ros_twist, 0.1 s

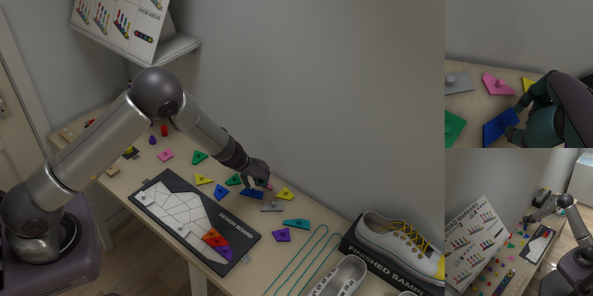R 639 80 51, 0 0 -100, 98 -18 0, 10, tips 15 29 125, 15 65 126, 6 44 74, -10 40 66, -21 39 59. Camera 208 -582 955, 31 65 -69, 90 -43 1

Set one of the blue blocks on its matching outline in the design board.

twist: {linear: {x: -0.003, y: -0.002, z: -0.024}, angular: {x: 0.00, y: 0.00, z: 0.00}}
gripper: {position: 0.010}
thumb: {thumb_x: 0.000, thumb_y: 0.000, thumb_z: 0.000}
index: {index_x: 0.000, index_y: 0.000, index_z: 0.000}
middle: {middle_x: 0.000, middle_y: 0.000, middle_z: 0.000}
ring: {ring_x: 0.000, ring_y: 0.000, ring_z: 0.000}
little: {little_x: 0.000, little_y: 0.000, little_z: 0.000}
